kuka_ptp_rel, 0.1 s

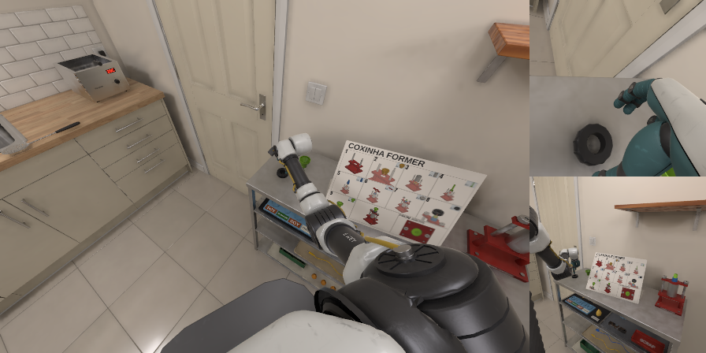R joints 31 19 68 14 -63 5, 594 -408 67, -1 0 -100, 98 -20 -1, 80, tips 15 -1 124, 24 94 125, 6 94 125, -10 40 66, -22 39 59. Torso joints 447. Base. Head -27 48. Camera 63 -40 698, 59 -30 -75, -45 -89 0

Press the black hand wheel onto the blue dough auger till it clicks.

PTP_REL {A1 0.00, A2 -0.13, A3 -0.78, A4 -0.05, A5 0.78, A6 -0.14}
GRIP(80.4)
